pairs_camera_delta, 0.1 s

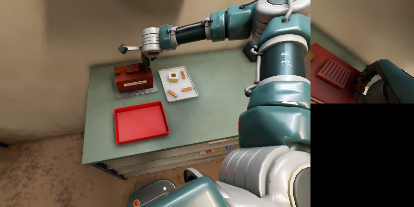R -39 -179 689, 1 54 84, -16 -83 54, 20, tips 16 30 124, 23 65 125, 6 64 125, -10 42 56, -21 41 52. Base. Head -24 57. Camera 604, 0 -54 -84

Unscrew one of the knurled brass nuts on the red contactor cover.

position x=+0 y=-4 z=+0 rotation rx=+0.4 ry=-12.6 rz=-18.7 grip=-15 thumb thumb_x=-1 thumb_y=+10 thumb_z=-2 index index_x=+0 index_y=-4 index_z=-1 middle middle_x=+0 middle_y=-3 middle_z=-1 ring ring_x=+0 ring_y=+0 ring_z=-1 little little_x=+0 little_y=+0 little_z=+0 | base forward=+0 left=+0 turn_left=+0.0
